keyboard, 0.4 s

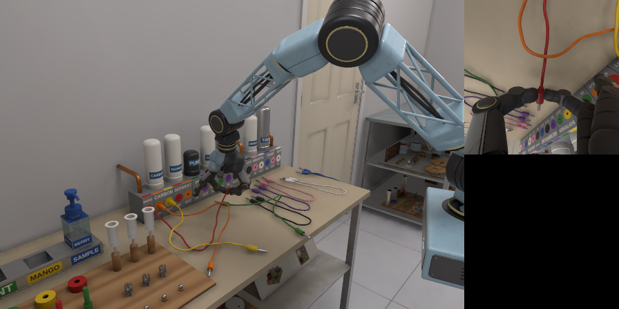R -15 519 1105, 0 97 22, -96 -6 26, 7, tips 0 -18 157, 30 104 172, 0 12 159, -30 96 175. Base. Camera 1415, 0 33 95, 100 0 0

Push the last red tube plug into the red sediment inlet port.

> a33 r1 s3 k1 q21 j6 x7 index 0 -2 1 ring 0 -1 1
